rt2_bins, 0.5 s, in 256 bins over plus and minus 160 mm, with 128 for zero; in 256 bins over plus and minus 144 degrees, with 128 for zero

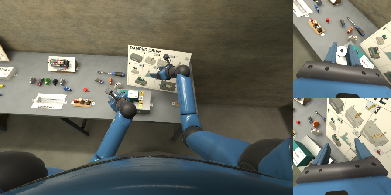R 656 -90 205, 57 51 -65, 66 -75 0, 71. L 482 167 213, 67 44 -60, 59 -81 6, 31. Base. Camera 96 -2 881, 49 -2 -87, -4 -100 0

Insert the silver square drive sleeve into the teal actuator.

0 128 128 128 128 128 128 63 132 69 136 129 132 130 255 128 128 128
